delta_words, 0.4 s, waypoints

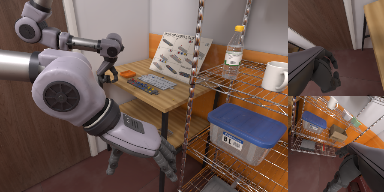R -12 303 277, 0 100 0, 98 0 17, 96, tips 15 -12 123, 26 105 124, 5 106 125, -16 106 122, -40 102 103. L -170 380 889, 30 95 -1, 91 -29 -28, 0, tips 15 -35 108, 22 -57 109, 5 -43 73, -11 -40 65, -27 -38 58. Base. Camera 1273, 0 45 89, 100 1 0

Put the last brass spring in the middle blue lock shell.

R right 0 tipaway 0i500500500r500500500 L right 121 down 64 away 87 tipaway 18 tipleft 8 open 3t500502500i500498501m500500501r500500500l500500500 B500500500
